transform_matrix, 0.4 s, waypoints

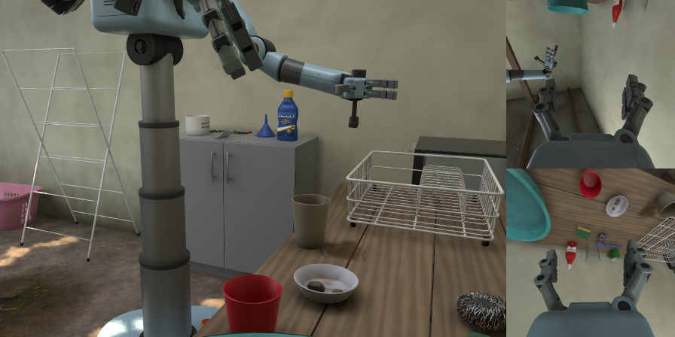R 556 -580 355, 40 13 -91, -31 95 0, 104. L 616 -35 323, 34 -94 -1, 94 34 0, 104. Camera 774 -1041 348, -40 89 -21, 91 41 0
right matrix: -0.859 -0.315 0.404 0.556 -0.285 0.949 0.133 -0.580 -0.425 -0.001 -0.905 0.355; gripper: 0.104
left matrix: -0.007 0.940 0.342 0.616 0.011 0.342 -0.940 -0.035 -1.000 -0.003 -0.013 0.323; gripper: 0.104

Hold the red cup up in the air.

right matrix: -0.859 -0.314 0.405 0.555 -0.285 0.949 0.133 -0.580 -0.426 -0.002 -0.905 0.254
left matrix: -0.006 0.940 0.341 0.617 0.009 0.341 -0.940 -0.035 -1.000 -0.002 -0.011 0.324
